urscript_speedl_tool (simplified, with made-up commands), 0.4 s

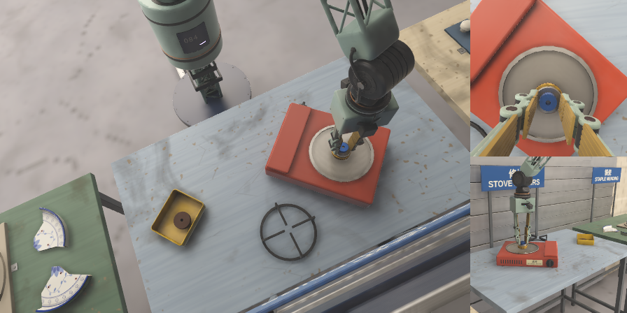R 210 820 370, 0 100 0, 99 0 17, 38. Camera 943, -13 91 39, 99 14 0

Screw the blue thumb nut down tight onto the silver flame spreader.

speedl(in_tool([0.000, 0.000, 0.000, 0.00, 0.00, -0.02]), a=5)
rq_move(229)
